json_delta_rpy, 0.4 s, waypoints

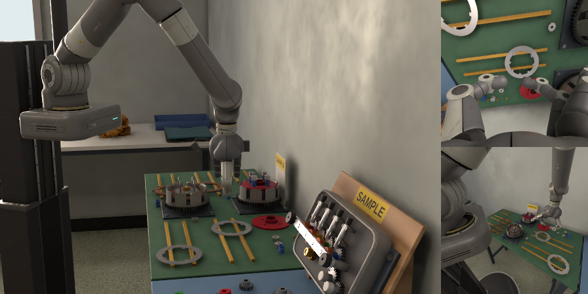R 565 24 137, -1 4 -100, -30 95 4, 26, tips 0 -26 158, 30 125 157, 0 24 160, -30 125 157. Base. Camera 1012 -1365 594, -31 93 -22, 95 32 -1

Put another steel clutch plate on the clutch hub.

{"arm": {"position": {"x": 17.0, "y": -14.1, "z": -97.4}, "rotation": {"roll": -0.2, "pitch": 0.1, "yaw": -3.1}, "grip": 0.18, "thumb": {"thumb_x": 0.0, "thumb_y": -0.1, "thumb_z": -0.1}, "index": {"index_x": 0.0, "index_y": 0.4, "index_z": 0.6}, "middle": {"middle_x": 0.0, "middle_y": 0.2, "middle_z": 0.0}, "ring": {"ring_x": 0.0, "ring_y": 0.4, "ring_z": 0.6}}}
